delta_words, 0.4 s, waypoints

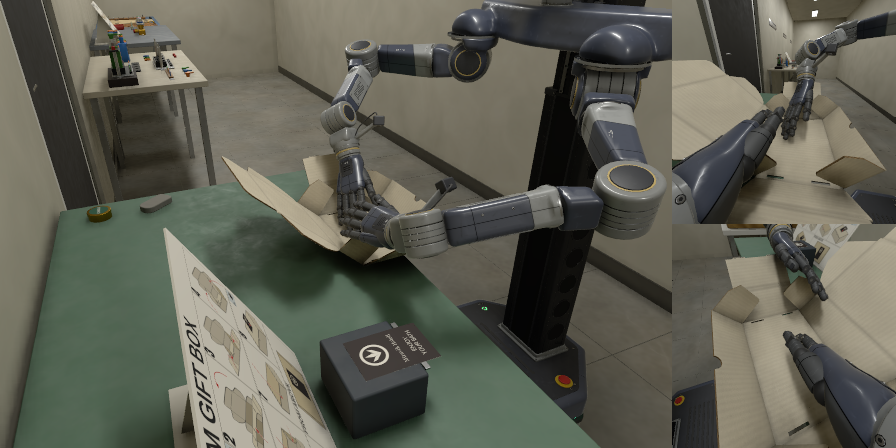R 87 525 1049, 52 86 2, -28 19 -94, 29, tips 56 104 75, 27 143 97, 4 153 102, -17 145 98, -40 124 84. L 105 489 849, 26 76 60, 75 23 -62, 30, tips 56 -104 74, 27 -143 96, 5 -154 102, -18 -145 97, -40 -123 85. Base. Camera 1328, -1 48 88, 100 2 0

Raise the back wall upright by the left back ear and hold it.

R right 2 down 10 away 6 tipaway 4 cw 1 tipright 3 open 1t500500500i500500500m500500500r485479516l500500500 L right 22 down 9 away 14 tipnear 3 cw 1 tipleft 4 close 1t500500500i500500500m500500500r500500500l500500500 B500500500
